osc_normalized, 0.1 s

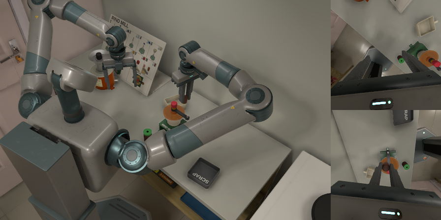R 498 -195 264, 2 5 -100, -90 43 0, 25. L 423 97 270, 0 1 -100, 63 -77 0, 111. Base. Camera -386 -627 1217, 59 36 -72, 51 -86 0

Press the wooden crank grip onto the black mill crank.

[-0.027, -0.036, -0.062, 0.000, 0.000, 0.000, 1.00, 0.000, -0.003, 0.000, 0.000, 0.000, 0.000, -0.74, 0.000, 0.000, 0.000]
